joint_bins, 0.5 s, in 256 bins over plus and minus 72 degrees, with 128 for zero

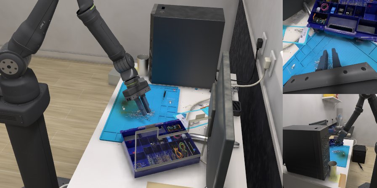R joints -15 42 106 101 -26 -61, 558 43 812, 49 -32 -81, -54 -84 0, 15. Camera 734 -980 1618, -16 81 -57, 98 20 1

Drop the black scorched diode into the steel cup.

125 133 128 111 129 143 35
